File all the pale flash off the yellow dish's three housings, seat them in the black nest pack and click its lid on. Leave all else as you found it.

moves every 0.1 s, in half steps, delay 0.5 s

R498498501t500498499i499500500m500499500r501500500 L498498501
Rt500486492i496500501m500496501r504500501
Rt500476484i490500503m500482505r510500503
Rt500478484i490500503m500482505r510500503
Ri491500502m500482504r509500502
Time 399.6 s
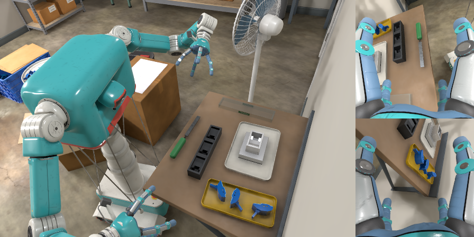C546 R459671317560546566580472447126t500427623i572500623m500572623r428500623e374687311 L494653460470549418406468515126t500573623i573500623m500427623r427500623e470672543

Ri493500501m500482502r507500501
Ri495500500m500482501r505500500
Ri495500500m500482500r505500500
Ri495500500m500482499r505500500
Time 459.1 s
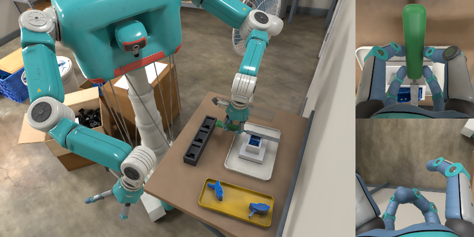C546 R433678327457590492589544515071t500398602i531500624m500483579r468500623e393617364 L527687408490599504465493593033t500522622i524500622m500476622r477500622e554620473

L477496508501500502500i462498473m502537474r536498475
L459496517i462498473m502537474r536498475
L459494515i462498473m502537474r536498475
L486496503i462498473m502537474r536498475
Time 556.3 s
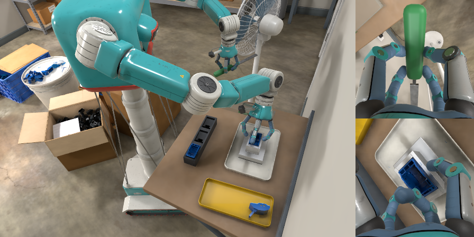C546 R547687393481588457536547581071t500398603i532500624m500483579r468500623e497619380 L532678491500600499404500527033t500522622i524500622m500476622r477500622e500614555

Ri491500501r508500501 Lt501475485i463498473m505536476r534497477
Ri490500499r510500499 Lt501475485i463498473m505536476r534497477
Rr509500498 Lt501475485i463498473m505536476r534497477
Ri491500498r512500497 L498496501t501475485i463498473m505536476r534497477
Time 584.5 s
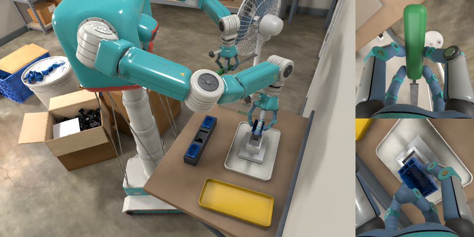C546 R547676392475593474534534588071t500398603i523500625m500483579r478500625e497615372 L532678491500600499404500527033t500523622i524500622m500476622r477500622e500614555

R503510501 Lt501476487i463497473m504537474r535497476
R506504500499500498500 Lt501476487i463497473m504537473r535497476
R504500501497500497500 Lt501476487i463497473m504537473r535497476
R501498504488500490500 Lt501476487i463497473m504537473r535497476
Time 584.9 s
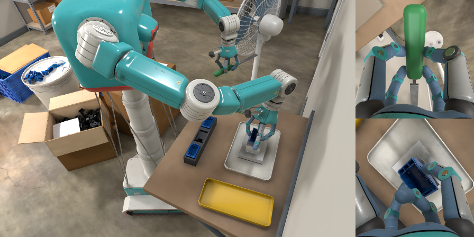C546 R546683390473594481533528590071t500398603i523500625m500483579r478500625e495617371 L532678491500600499404500527033t500523622i524500622m500476622r477500622e500614555

R496502508479498484500 Lt501476487i463497473m504537473r535497476
R496504508477498485500 Lt501476487i463497473m504537473r535497476
R496506508481500490500 Lt501476487i463497473m504537473r535497476
R497508510483500495500 Lt501476487i463497473m504537473r535497476
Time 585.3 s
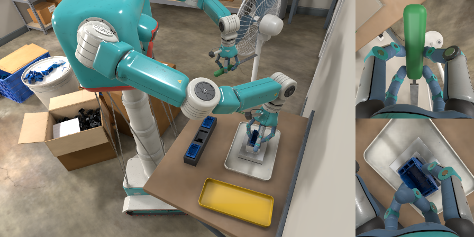C546 R548685390474594480533529590071t500398603i523500625m500483579r478500625e496618373 L532678491500600499404500527033t500523622i524500622m500476622r477500622e500614555

R496508508487500500500 Lt501476487i463497473m504537473r535497476
R498502505492500503500 Lt501476487i463497473m504537473r535497476
Lt501476487i463497473m504537473r535497476
Lt501476487i463497473m504537473r535497476
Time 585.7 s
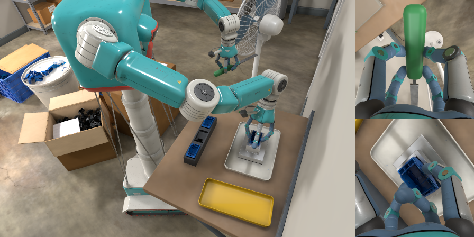C546 R547686391483593467536537586071t500398603i524500626m500483579r479500625e495619373 L532678491500600499404500527033t500523622i524500622m500476622r477500622e500614555

Lt501476487i463497473m504537473r535497476
Lt501476487i463497473m504537473r535497476
Lt501476487i463497473m504537473r535497476
Lt501476487i463497473m504537473r535497476
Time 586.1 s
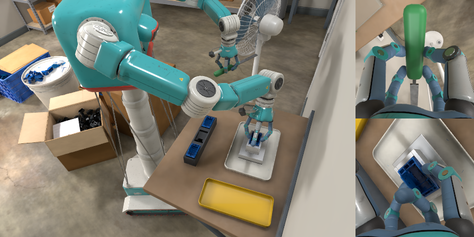C546 R547687392482590460536544583071t500398603i524500626m500483579r479500625e496620377 L532678491500600499404500527033t500523622i524500622m500476622r477500622e500614555

Ri509500500r490500500 Lt501476487i463497473m504537473r535497476
Ri510500500r492500499 Lt501476487i463497473m504537473r535497476
Ri510500500r492500499 Lt501476487i463497473m504537473r535497476
Ri506500499r492500499 Lt501476487i463497473m504537473r535497476
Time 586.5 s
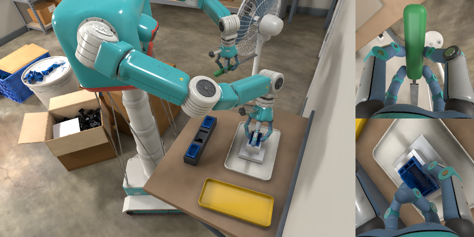C546 R547687392482590460536544583071t500398603i524500626m500483579r479500625e496620377 L532678491500600499404500527033t500523622i524500622m500476622r477500622e500614555

Ri501500499r496500500 Lt501476487i463497473m504537473r535497476
Ri499500498r498500499 Lt501476487i463497473m504537473r535497476
R498498501 Lt501476487i463497473m504537473r535497476
Ri499500499 Lt501476487i463497473m504537473r535497476
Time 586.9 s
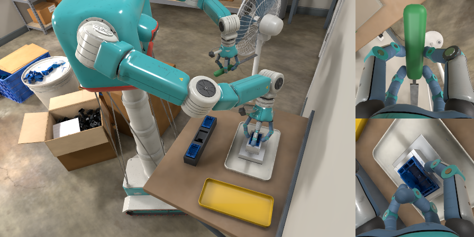C546 R547687392482590460536544583071t500398603i530500626m500483579r473500625e496620377 L532678491500600499404500527033t500523622i524500622m500476622r477500622e500614555

Lt501476487i463497473m504537473r535497476
Lt501476487i463497473m504537473r535497476
Lt501476487i463497473m504537473r535497476
Lt501476487i463497473m504537473r535497476
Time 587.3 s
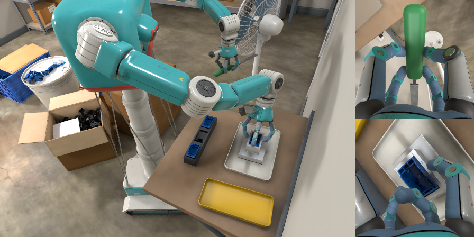C546 R547687392482590460536544583071t500398603i532500624m500483579r469500623e496620377 L532678491500600499404500527033t500523622i524500622m500476622r477500622e500614555

Lt501476487i463497473m504537473r535497476
R498486501 Lt501476487i463497473m504537473r535497476
R499470504 Lt501476487i463497473m504537473r535497476
R501458504 Lt501476487i463497473m504537473r535497476
R501456504 Lt501476487i463497473m504537473r535497476
R499466503 Lt501476487i463497473m504537473r535497476
R498482501 Lt501476487i463497473m504537473r535497476
Lt501476487i463497473m504537473r535497476
Lt501476487i463497473m504537473r535497476
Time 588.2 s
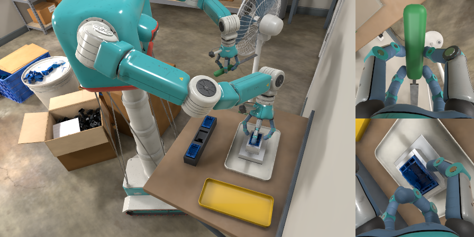C546 R548683393483590460536543583071t500398603i532500623m500483579r468500623e497618376 L532678491500600499404500527033t500523622i524500622m500476622r477500622e500614555

Lt501476487i463497473m504537473r535497476
Lt501476487i463497473m504537473r535497476 B500500498
Lt501476487i463497473m504537473r535497476 B500500492
Lt501476487i463497473m504537473r535497476 B499500481
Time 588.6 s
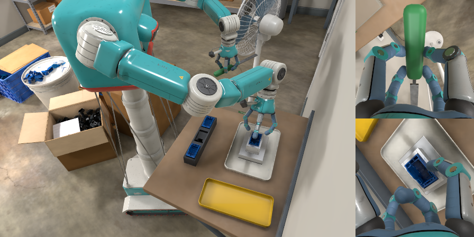C546 R548679393482590460536543583071t500398603i532500623m500483579r468500623e497616375 L532678491500600499404500527033t500523622i524500622m500476622r477500622e500614555

Lt501476487i463497473m504537473r535497476 B499500470
R495496498 L495496498t501476487i463497473m504537473r535497476 B499499462
Lt501476487i463497473m504537473r535497476 B498497455
R497500499 Lt501476487i463497473m504537473r535497476 B498496447
Lt501476487i463497473m504537473r535497476 B498494439
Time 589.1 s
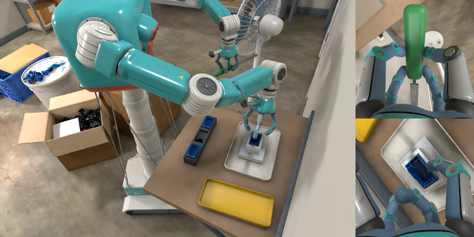C546 R547679392482590460537544582071t500398603i532500623m500483579r468500623e495616374 L533678490499600499404500528033t500523622i524500622m500476622r477500622e502614554

L501496497t501476487i463497473m504537473r535497476 B498492433
R499498498 Lt501476487i463497473m504537473r535497476 B497490429
L499496498t501476487i463497473m504537473r535497476 B497488426
Lt501476487i463497473m504537473r535497476 B496485423
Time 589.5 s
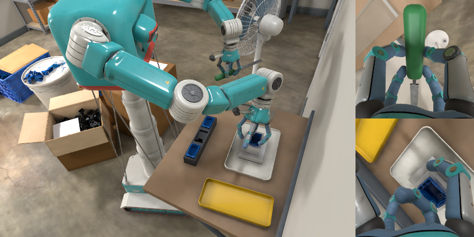C546 R538678381478590462544543578071t500398603i532500623m500483579r468500623e486616369 L533678480500600499407500538033t500523622i524500622m500476622r477500622e509615547

L499498498t501476487i463497473m504537473r535497475 B496482421
Lt501476487i463497473m504537473r535497475 B495479422
Lt501476487i463497473m504537473r535497475 B495476421
R500496500 Lt501476487i463497473m504537473r535497476 B495472423
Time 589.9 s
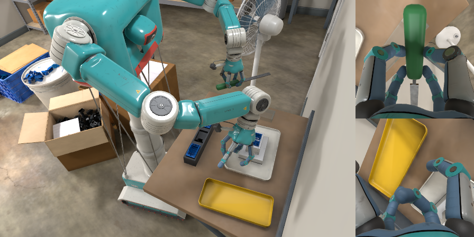C546 R519679362471590467559544568071t500398603i532500623m500483579r468500623e466617360 L534678460499600500416500555033t500523622i524500622m500476622r477500622e523614530

Lt501476487i463497473m504537473r535497476 B496470423
Lt501476487i463497473m504537473r535497475 B496467425
Lt501476487i463497473m504537473r535497475 B498464428
Lt501476487i463497473m504537473r535497475 B500462429
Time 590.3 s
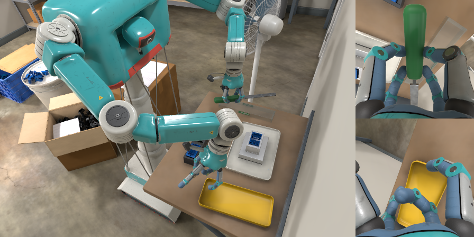C546 R492679344464590475573544552071t500398603i532500623m500483579r468500623e440617354 L530678435499600500432500573033t500523622i524500622m500476622r477500622e536614506

Lt501476487i463497473m504537473r535497475 B502460435
Lt501476487i463497473m504537473r535497475 B504457454
Lt501476487i463497473m504537473r535497475 B505455470
Lt501476487i463497473m504537473r535497475 B505453485
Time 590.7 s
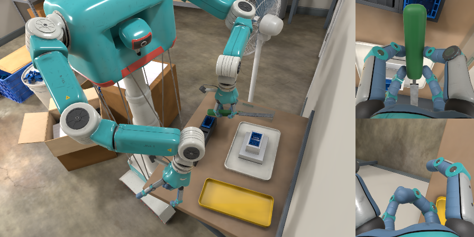C546 R463679333460590484583543535071t500398603i532500623m500483579r468500623e411616356 L520678415499600500450500586033t500523622i524500622m500476622r477500622e542614480

R503496503 Lt501476487i463497473m504537473r535497475 B504452495
Lt501476487i463497473m504537473r535497475 B503451496
L498494505t501476487i463497473m504537473r535497475
L499496503t501476487i463497473m504537473r535497475
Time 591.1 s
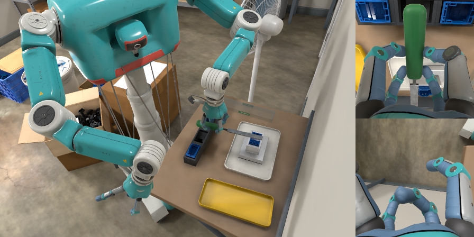C546 R437679329457590491588543518071t500398603i532500623m500483579r468500623e394617360 L509678398499600500467500594033t500523622i524500622m500476622r477500622e543614461

R502498499 Lt501476487i463497473m504537473r535497475
Lt501476487i463497473m504537473r535497475
Lt501476487i463497473m504537473r535497475
Lt501476487i463497473m504537473r535497475
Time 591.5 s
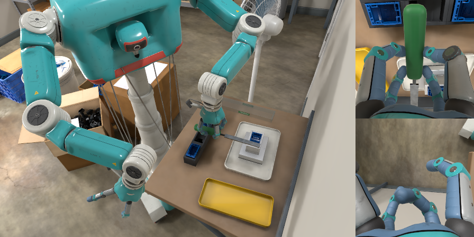C546 R434679329457590493589543515071t500398603i532500623m500483579r468500623e391616361 L507678395499600500470500595033t500523622i524500622m500476622r477500622e544614456

Lt501476487i463497473m504537473r535497475
Lt501476487i463497473m504537473r535497475
Lt501476487i463497473m504537473r535497475
Lt501476487i463497473m504537473r535497475
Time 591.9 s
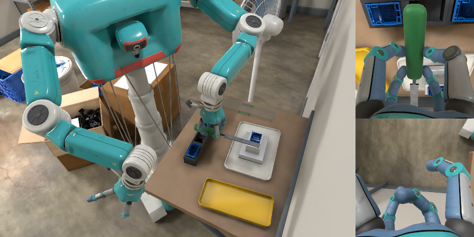C546 R434679328457590493589544515071t500398603i532500623m500483579r468500623e391616361 L507678394499600500471500596033t500523622i524500622m500476622r477500622e544614456

L506498504t501476487i463497473m504537473r535497475 B500500500
L520502508501498502500t501476487i463497473m504537473r535497475
L534508511502496506500t501476487i463497473m504537473r535497475
R508496505 L563514520505492507500t501476487i463497473m504537473r535497475
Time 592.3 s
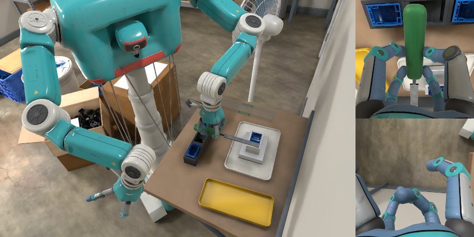C546 R433679328457590493589544515071t500398603i532500623m500483579r468500623e391616361 L507678395499600500471500596033t500523622i524500622m500476622r477500622e544614456

R510496503500498500500 L575518524503492509500t501476487i463497473m504537473r535497475
R503496501 L570516521503492509500t501476487i463497473m504537473r535497475
R494496502 L552512515505494507500t501476487i463497473m504537473r535497475
R492498501500502500500 L535508508503496503500t501476487i463497473m504537473r535497475
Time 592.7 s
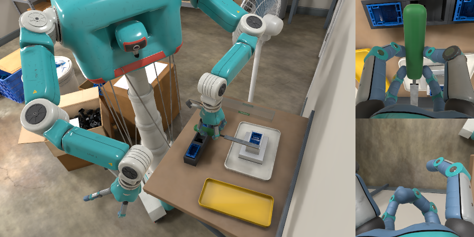C546 R431679329457590494589544514071t500398603i532500623m500483579r468500623e390616362 L509678395498600501471499596033t500523622i524500622m500476622r477500622e545615458

R494498500 L522506503t501476487i463497473m504537473r535497475
L511502502t501476487i463497473m504537473r535497475
L501496502t501476487i463497473m504537473r535497475
Lt501476487i463497473m504537473r535497475
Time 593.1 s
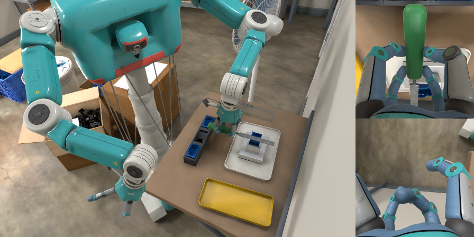C546 R434679329457590493589543516071t500398603i532500623m500483579r468500623e391616361 L524683400492600503465494593033t500523622i524500622m500476622r477500622e551615465

Lt501476487i463497473m504537473r535497475
Lt501476487i463497473m504537473r535497475
Lt501476487i463497473m504537473r535497475
L498496501t501476487i463497473m504537473r535497475
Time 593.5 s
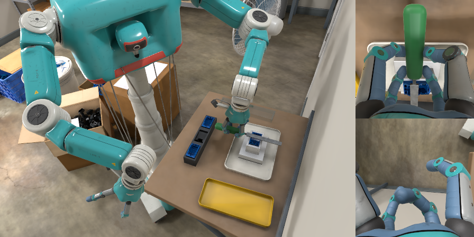C546 R434679328457590493589544515071t500398603i532500623m500483579r468500623e391616361 L528684400491599504463493593033t500523622i524500622m500476622r477500622e551615466

Lt501476487i463497473m504537473r535497475
L498496501t501476487i463497473m504537473r535497475
Lt501476487i463497473m504537473r535497475
Lt501476487i463497473m504537473r535497475
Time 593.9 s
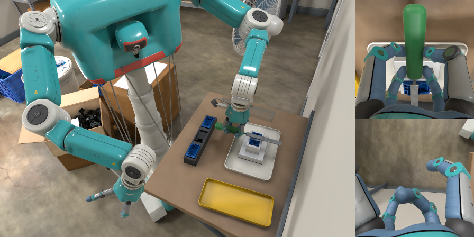C546 R433679328457590493589544515071t500398603i532500623m500483579r468500623e391616361 L528684400491599504463493593033t500523622i524500622m500476622r477500622e551615466

L499498503501500502500t501476487i463497473m504537473r535497475
L499500503t501476487i463497473m504537473r535497475
L499504503501500504500t501476487i463497473m504537473r535497475
L499504503t501476487i463497473m504537473r535497475
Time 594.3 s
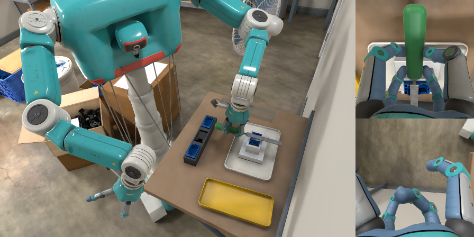C546 R433679328457590493589544515071t500398603i532500623m500483579r468500623e391616361 L528684400491599504464493593033t500523622i524500622m500476622r477500622e551615466

L499502503t501476487i463497473m504537473r535497475
L499500503t501476487i463497473m504537473r535497475
L499502503t501476487i463497473m504537473r535497475
L499502503t501476487i463497473m504537473r535497475
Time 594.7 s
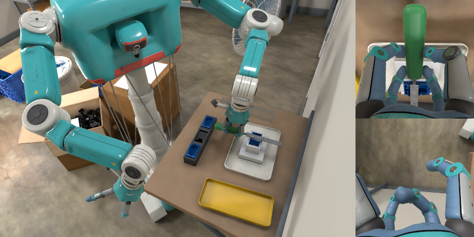C546 R433679328457590493589544515071t500398603i532500623m500483579r468500623e391616361 L528684400490599505464492593033t500523622i524500622m500476622r477500622e551615466

L499502503t501476487i463497473m504537473r535497475
L499502503t501476487i463497473m504537473r535497475
L499496503t501476487i463497473m504537473r535497475
Lt501476487i463497473m504537473r535497475
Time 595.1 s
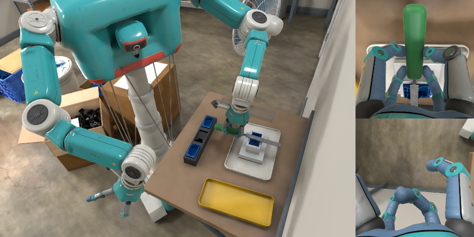C546 R433679328457590493589544515071t500398603i532500623m500483579r468500623e391616361 L528686400489599505464491593033t500523622i524500622m500476622r477500622e551616466

Lt501476487i463497473m504537473r535497475
Lt501476487i463497473m504537473r535497475
Lt501476487i463497473m504537473r535497475
Lt501476487i463497473m504537473r535497475
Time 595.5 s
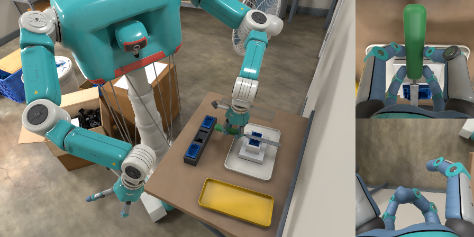C546 R433679328457590493589544515071t500398603i532500623m500483579r468500623e391616361 L528686401489599505464492593033t500523622i524500622m500476622r477500622e551616466

Lt501476487i463497473m504537473r535497475
L498498501t501476487i463497473m504537473r535497475
Lt501476487i463497473m504537473r535497475
L500500500t501476487i463497473m504537473r535497475
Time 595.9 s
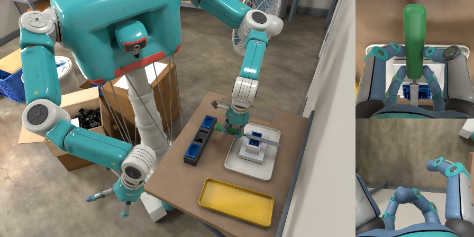C546 R433679328457590493589544515071t500398603i532500623m500483579r468500623e391616361 L528686401489599505464491593033t500523622i524500622m500476622r477500622e551616466

L500502500t501476487i463497473m504537473r535497475
L498504501t501476487i463497473m504537473r535497475
L499496503t501476487i463497473m504537473r535497475
Lt501476487i463497473m504537474r535497476
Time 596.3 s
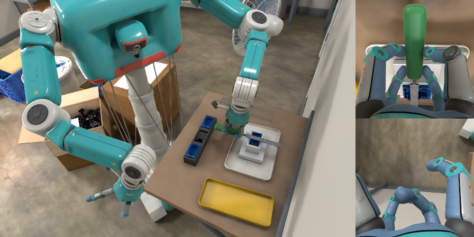C546 R433679328457590493589544515071t500398603i532500623m500483579r468500623e391616361 L528686401489599505464491593033t500523622i524500622m500476622r477500622e551616466

Lt501476487i463497473m504537473r535497475
Lt501476487i463497473m504537473r535497475
Lt501476487i463497473m504537473r535497475
Lt501476487i463497473m504537473r535497475
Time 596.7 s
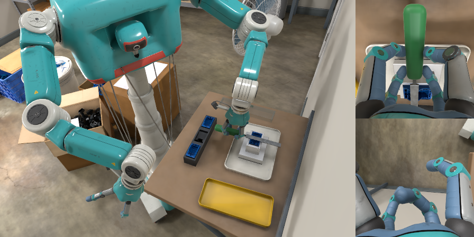C546 R433679328457590493589544515071t500398603i532500623m500483579r468500623e391616361 L528687400489599504463492593033t500523622i524500622m500476622r477500622e550616466

Lt501476487i463497473m504537473r535497475
L494496507501500504500t501476487i463497473m504537473r535497475
L488496513503500508500t501476487i463497473m504537473r535497475
L484496521t501476487i463497473m504537473r535497475
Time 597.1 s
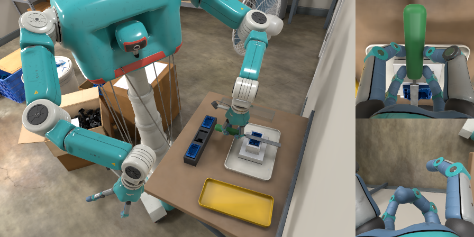C546 R433679328457590493589544515071t500398603i532500623m500483579r468500623e391616361 L528686400489599505464492593033t500523622i524500622m500476622r477500622e550616466

L485498523501500504500t501476487i463497473m504537474r535497476
L501500515t501476487i463497473m504537474r535497476
L525504504t501476487i463497473m504537474r535497476
L542508497503500501500t501476487i462497472m504537474r535497476
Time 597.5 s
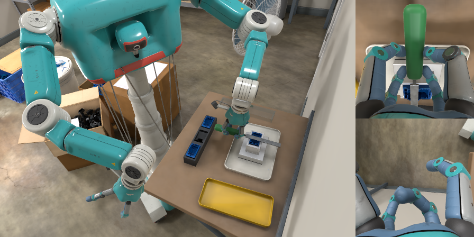C546 R433679328457590493589544515071t500398603i532500623m500483579r468500623e391616361 L527686401487599505464491593033t500523622i524500622m500476622r477500622e551616466

L545510496t501476487i462497472m504537474r535497476
L523508504t501476487i462497472m504537474r535497476
L490502519t501476487i462498471m504537474r535497476
L468500529t501476487i463497473m504537474r535497476
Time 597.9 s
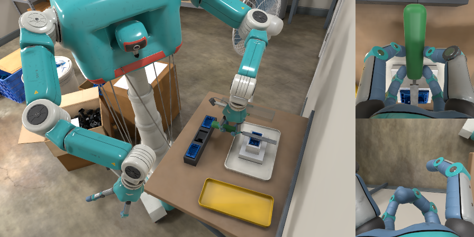C546 R433679328457590493589544515071t500398603i532500623m500483579r468500623e391616361 L526686404486599506464490593033t500523622i524500622m500476622r477500622e552616469

L464496528501500504500t501476487i463497474m504537474r535497476
L485496516t501476487i463497474m504537474r535497476
L516500498t501476487i463497473m504537474r535497476
L538502486500500500500t501476487i463497473m504537474r535497476
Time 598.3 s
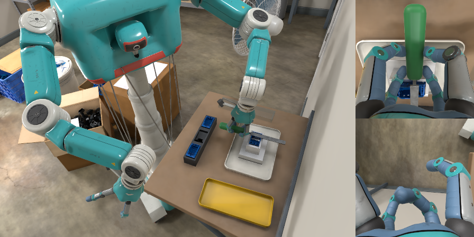C546 R433679328457590493589544515071t500398603i532500623m500483579r468500623e391616361 L533687404487599506464490593033t500523622i523500622m500476622r477500622e553616470

L541500485t501476487i463497473m504537474r535497476
L517498494t501476487i463497473m504537474r535497476
L483496506t501476487i463497474m504537474r535497476
L461496516t501476487i463498474m504537474r535497476
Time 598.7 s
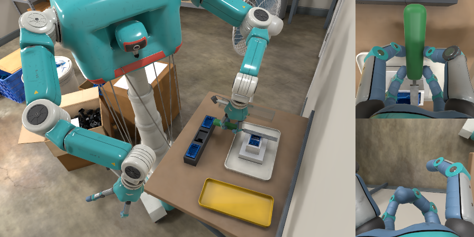C546 R433679328457590493589544515071t500398603i532500623m500483579r468500623e391616361 L528687408486599506464489593033t500523622i523500622m500476622r477500622e554617472

L456496518501500502500t501476487i463498474m504537474r535497476
L479496508t501476487i463498474m504537474r535497476
L514498491t501476487i463498474m504537474r535497476
L534500481500500500500t501476487i463498473m504537474r535497476
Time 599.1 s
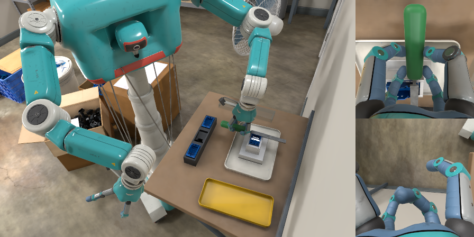C546 R433679328457590493589544515071t500398603i532500623m500483579r468500623e391616361 L534688406486599506464489593033t500523622i523500622m500476622r477500622e554616471

L537500478i463498473m504537474r535497476
L514498491i463498474m504537474r535497476
L483496506i463498474m504537474r535497476
L461496516501500502500i463498474m504537474r535497476
